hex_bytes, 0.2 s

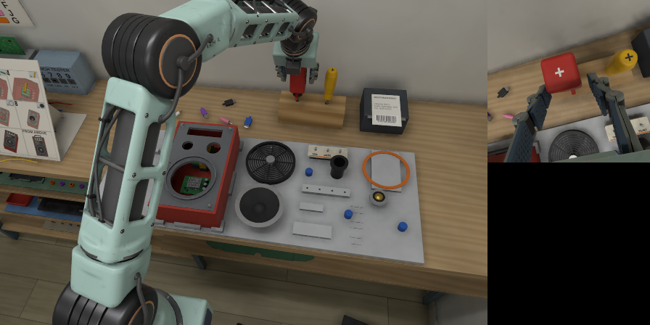R 82 673 735, 9 90 42, 98 0 -21, 61. Base. Camera 862, -7 82 57, 100 9 0

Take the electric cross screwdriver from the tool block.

8008019678008008008DF800800800
